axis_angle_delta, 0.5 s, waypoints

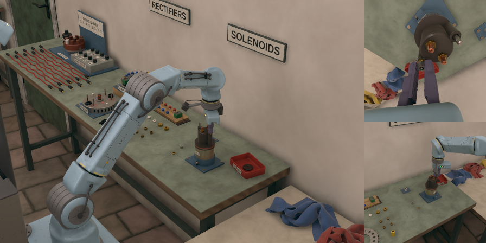R 659 62 164, 0 0 -100, 51 86 0, 11. Camera -400 -1164 1080, 53 70 -48, 79 -61 -1

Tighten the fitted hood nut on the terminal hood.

position: 0.4 -0.6 -0.1; rotation: -0.01 0.00 -1.00 63.7; gripper: 0.7
